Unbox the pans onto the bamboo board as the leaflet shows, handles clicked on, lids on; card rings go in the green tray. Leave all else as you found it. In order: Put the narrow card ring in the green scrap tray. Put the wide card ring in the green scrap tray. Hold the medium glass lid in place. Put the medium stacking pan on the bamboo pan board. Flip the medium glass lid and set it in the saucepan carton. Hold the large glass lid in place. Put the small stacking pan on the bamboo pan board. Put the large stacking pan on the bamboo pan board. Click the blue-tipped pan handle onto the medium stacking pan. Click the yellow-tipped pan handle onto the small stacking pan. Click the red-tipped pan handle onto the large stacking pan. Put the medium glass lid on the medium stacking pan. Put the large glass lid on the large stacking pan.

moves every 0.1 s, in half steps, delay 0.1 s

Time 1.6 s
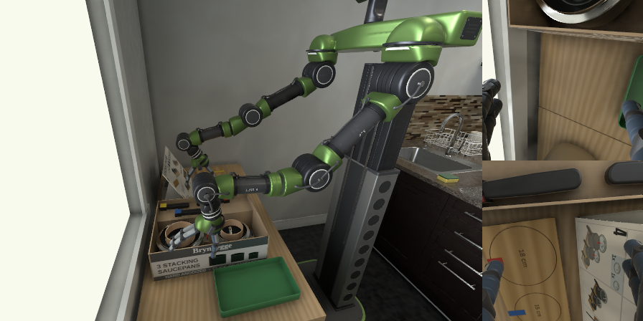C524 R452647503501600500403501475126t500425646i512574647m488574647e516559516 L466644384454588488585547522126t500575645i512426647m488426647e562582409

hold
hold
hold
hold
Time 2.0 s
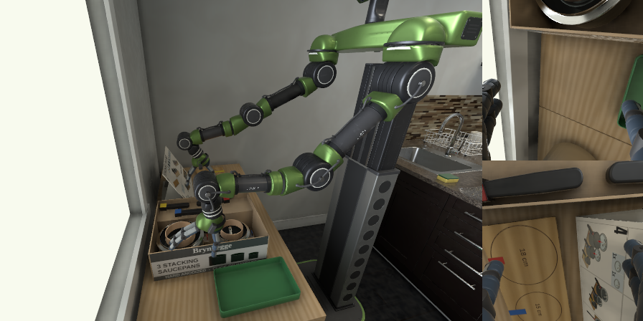C524 R453646503500600500403500475126t500425646i512574647m488574647e515559515 L467644385454588488585548522126t500575645i512426647m488426647e561581409

hold
hold
hold
hold
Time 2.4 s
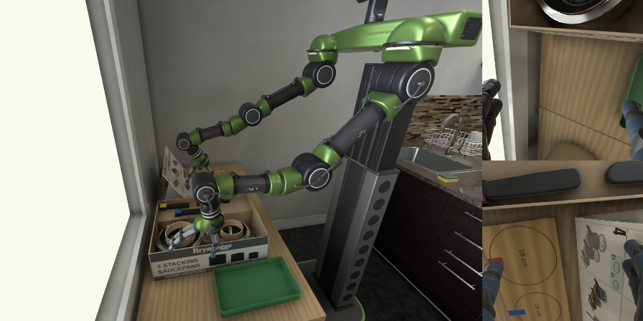C524 R452646503500600500403500475126t500425646i512574647m488574647e515558515 L466644384454588488585548522126t500575645i512426647m488426647e561581409

hold
hold
R503500519494498502500t500501500i500499500m500499500 L499494514503492500500t500498500i500502500m500502500
R497502539487496503500t500510500i500490500m500490500 L495488534507480499500t500495500i500505500m500505500
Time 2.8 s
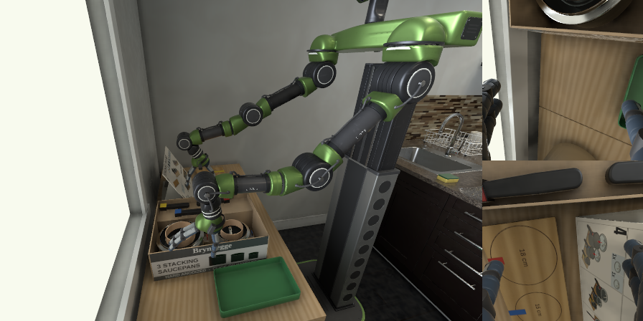C524 R452646503500600500403500475126t500425646i512574647m488574647e515559515 L466644384454588488585548522126t500575645i512426647m488426647e561581409

R492508573475494505500t500512500i500488500m500488500 L493478562513462497500t500495500i500505500m500505500
R487508601467488510500t500511499i500489499m500489499 L492466583517448496500t500495500i500505500m500505500
R488508624458480515500t500510499i500490499m500490499 L497454600521438497500t500496500i500504500m500504500
R489502631454472521500t500503500i500498500m500498500 L505442604523432496500t500493502i500505501m500505501
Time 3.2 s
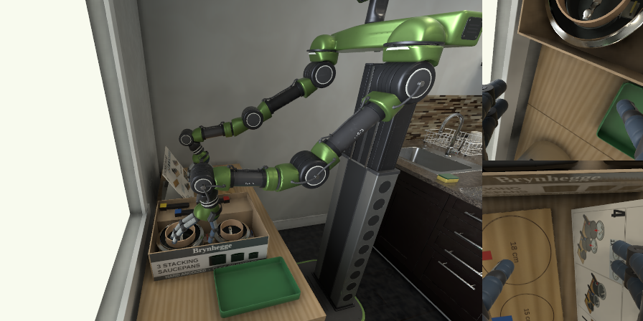C524 R449648517497599483405492470104t500438646i512560647m488560647e517565525 L464640396459590484577543547118t500569646i512433647m488433647e560581412

R492492623456462525500t500514501i500489501m500489501 L518432601526428496500t500498500i500501500m500501500
R499480609458452528500t500503500i500498500m500498500 L527424593527428495500t500494501i500505501m500505501
R506468587464444531500t500513501i500490501m500490501 L540418584527428495500t500503499i500499499m500499499
R510456570471440533500t500498499i500501499m500501499 L548410577526428496500t500496501i500504501m500504501
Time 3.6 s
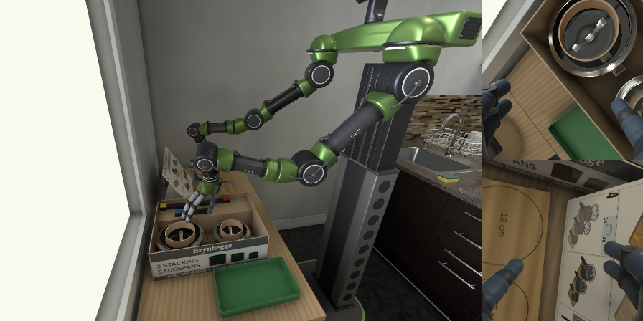C524 R447646538490588454418467453088t500448646i512553647m488553647e522570541 L467627414469593482548532582109t500563647i512437647m488437647e561583418

R517448554477436535500 L556404571526428496500t500503499i500498499m500498499
R522442541483432533500 L560398564526428496500
R527436535491430532500i500501500m500501500 L566396559525430495500
R530430532498430531500t500499500 L570394551525432495500
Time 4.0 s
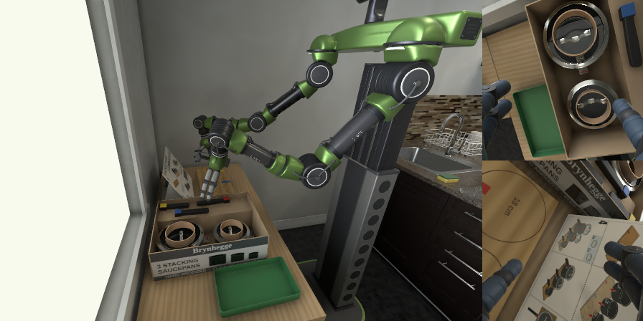C524 R450637548495579439452444432089t500446645i512553646m488553646e528576549 L477610428479596485506517598112t500565646i512436647m488436647e567588422

R537426531503430531500 L569398543525436495500
R543422534509430532500 L564404535523440496500
R549416542516432531500 L552424524517454496500
R554412551523436530500 L538446517511468498500
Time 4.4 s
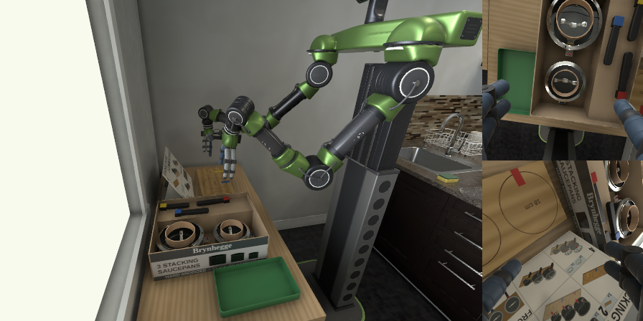C524 R456623555506581441497441419090t500446645i512553647m488553647e534582549 L489592436486599492468503595114t500566646i512435646m488435646e570590424

R561410558528440526500 L522470507506482498500
R567410566532446525500
R571412573534454521500
R575414578535462520500
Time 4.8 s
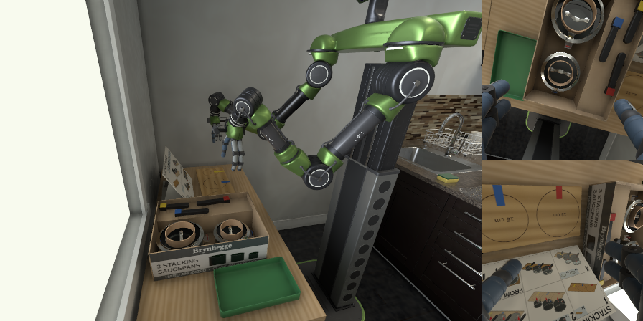C524 R467607567509591460537460416090t500446645i512553647m488553647e541587550 L492586438488599494457500591114t500566646i512435646m488435646e570590425

R579418580537470516500
R583422579537478513500
R582426574536484511500
R577434568532488509500
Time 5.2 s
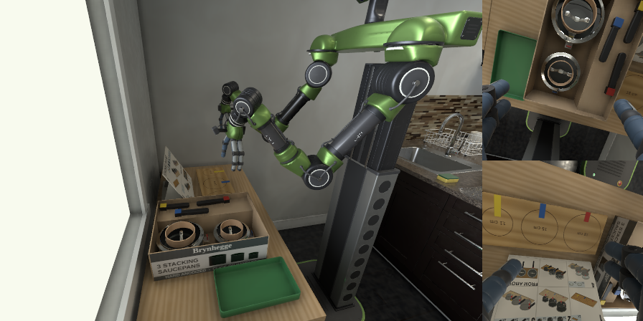C524 R481593582504599484556485418090t500446645i512553647m488553647e548591551 L492586438488599494458500591114t500566646i512435646m488435646e570590425

R560450554525492505500
R543466537518496503500
R524482519
R511490506
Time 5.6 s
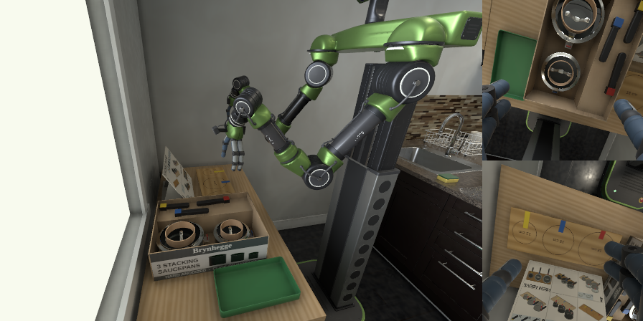C524 R491584592500600499560499420090t500446645i512553647m488553647e552593553 L492586438488599494458500591114t500566646i512435646m488435646e570590425

hold
hold
hold
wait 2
R505498496 L506498498
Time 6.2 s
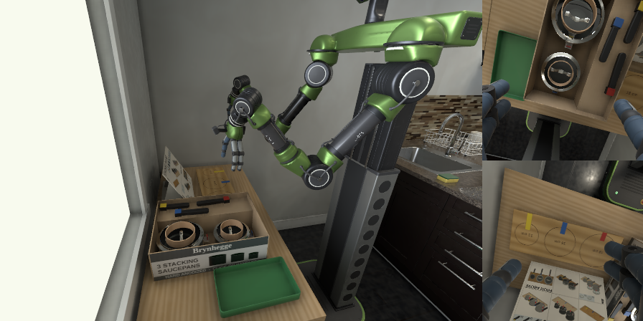C524 R491584593500600500560500420090t500446645i512553647m488553647e552593554 L492586438488599494458500591114t500566646i512435646m488435646e570590425

R505496496
hold
L505498496
R504498499
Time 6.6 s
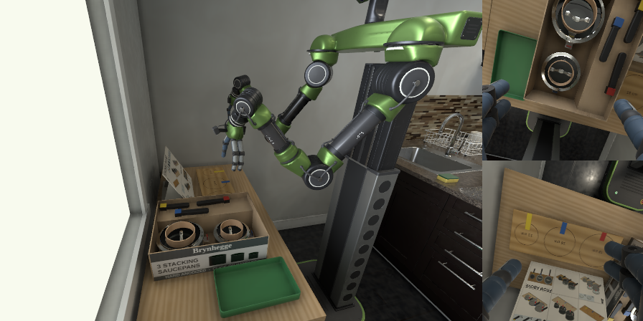C524 R492583592500600500560500420090t500446645i512553647m488553647e552593553 L493586438488599494458500591114t500566646i512435646m488435646e570590425

hold
hold
R503500497 L503500500
R503506497e499510498 L503508500e500508500
R503518497e499520498 L503518497e500520500
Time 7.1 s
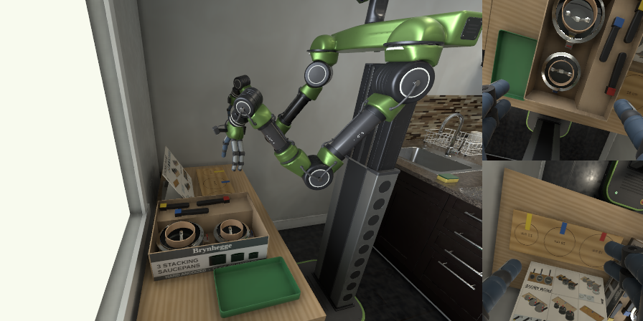C524 R492584592500600500560500420090t500446645i512553647m488553647e553594553 L493587438488599494458500591114t500566646i512435646m488435646e570590425

R503530497e499532498 L503530497e497532500
R503540497e499542498 L503540497e499540498
R502548499e502548499 L502550499e503548500
R503554500e505552496 L502556499e506552500
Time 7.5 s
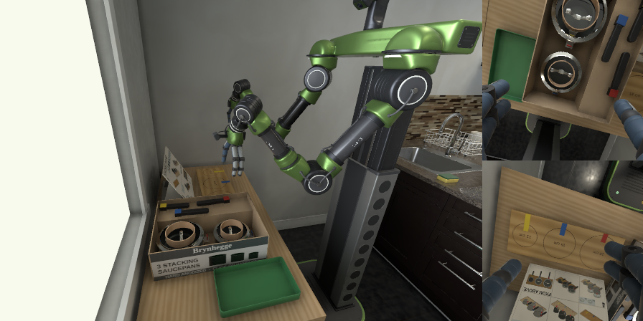C524 R492590592500600500560500420090t500446645i512553647m488553647e553598553 L493593438488599494458500591114t500566646i512435646m488435646e570595425

R504554499e505552496 L504556499e504552499
R504550499e503550497 L504552499e503550500
R503546497e502548499 L504548499e500548500
R503544497e499546498 L503544497e497546500
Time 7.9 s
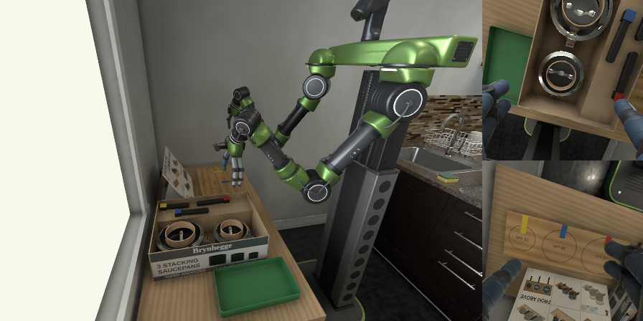C524 R492601593500600500560500420090t500446645i512553647m488553647e554610553 L493604438488599494458500591114t500566646i512435646m488435646e571607425

R503546497e499548498 L503546497e497546500
R503544497e497548500 L503544497e497546500
R502546499e499548498 L502546499e500548500
R503544500e497546500 L502546499e500546500
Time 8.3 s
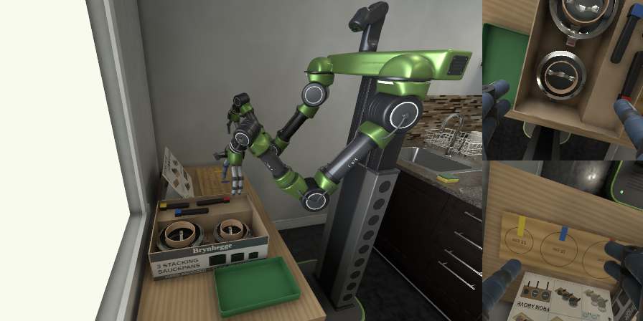C524 R492609592500600500560500420090t500446645i512553647m488553647e554617553 L493612438488599494458500591114t500566646i512435646m488435646e571613425

R503544500e499546498 L504544499e500546500
R504542499e497546500 L504542499e497546500
R503544497e499548498 L504546499e497548500
R503546497e499550498 L502548499e500548500
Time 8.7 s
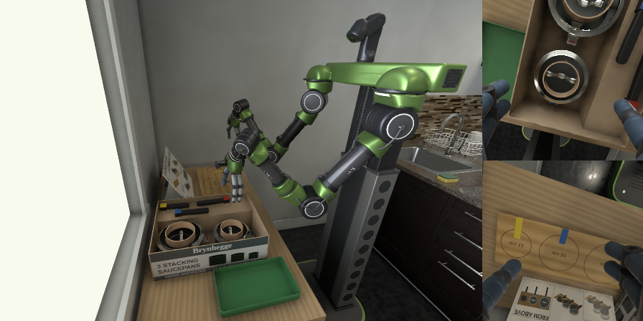C524 R492619593500600500560500420090t500446645i512553647m488553647e554627553 L493621438488599494458500591114t500566646i512435646m488435646e571624425

R502548499e499548498 L502550499e500548500
R502546499e500548500 L503548497e500548500
R503546497e499548498 L503546497e500548500
R503546497e499548498 L503546497e499548498
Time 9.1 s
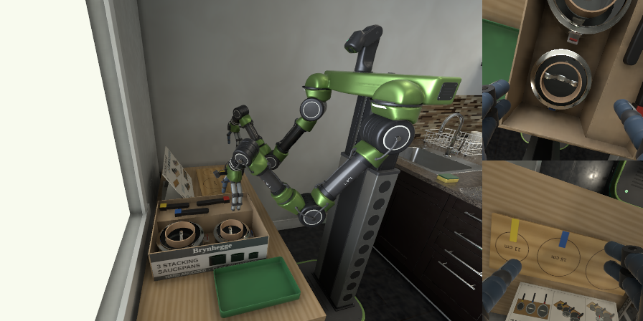C524 R492627593500600500560500420090t500446645i512553647m488553647e554634553 L493630438488599494458500591114t500566646i512435646m488435646e571631425

R503544497e499548498 L502544499e497548500
R503544500e497548500 L502546499e497548500
R503546500e500548500 L503546500e498548501
R503544500e497548500 L504544499e500548500
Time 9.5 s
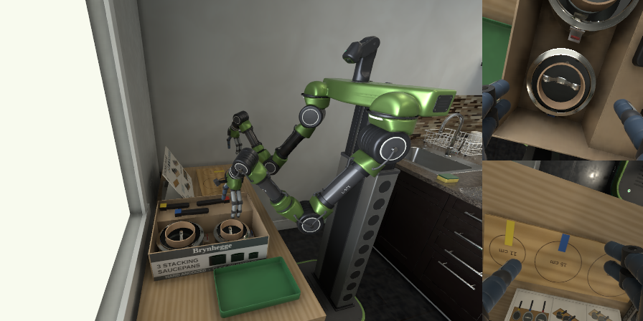C524 R492636593500600500560500420090t500446645i512553647m488553647e553645553 L493639438488599494458500591114t500566646i512435646m488435646e571642425

R503536497e494544502 L504538499e494544500
R503526497e491536502 L503526497e492536499
Re494522502 L502514499e494520500
hold
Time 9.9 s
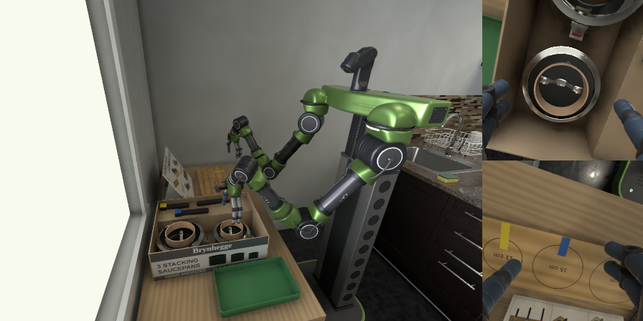C524 R492642592500600500560500420090t500446645i512553647m488553647e553651553 L493645438488599494458500591114t500566646i512435646m488435646e571648425

hold
hold
hold
R502500499
hold
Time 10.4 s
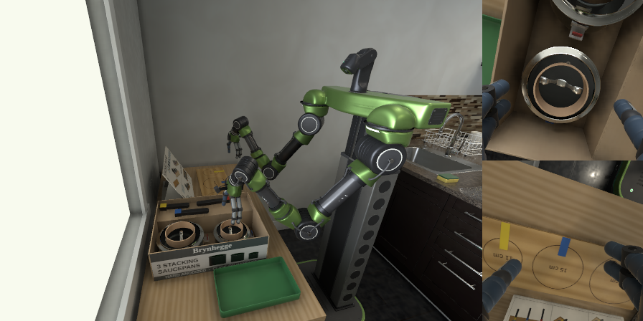C524 R492642592500600500560500420090t500446645i512553647m488553647e552652553 L493645438488599494458500591114t500566646i512435646m488435646e570649425

L504510499
L507524499
L511548504
L514570504
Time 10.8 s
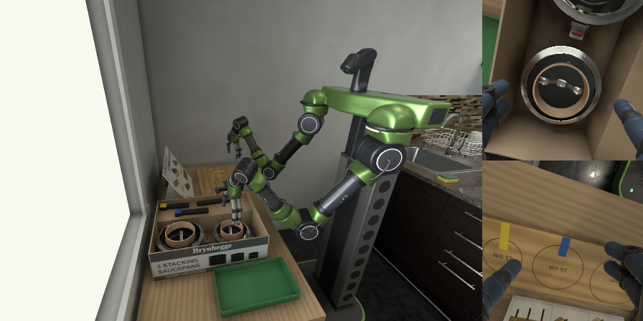C524 R492642592500600500560500420090t500446645i512553647m488553647e552652553 L493647438488599494458500591114t500566646i512435646m488435646e571650425

L515582505
L513580502500500503500
L508564501
L506544500
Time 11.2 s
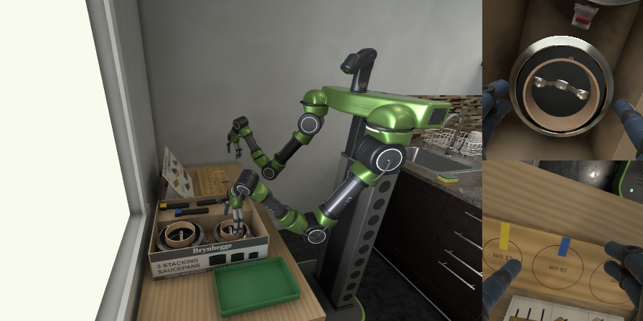C524 R492642592500600500560500420090t500446645i512553647m488553647e552652553 L495661439488599494458500591114t500566646i512435646m488435646e580655426

L503524500
L502510499
hold
hold
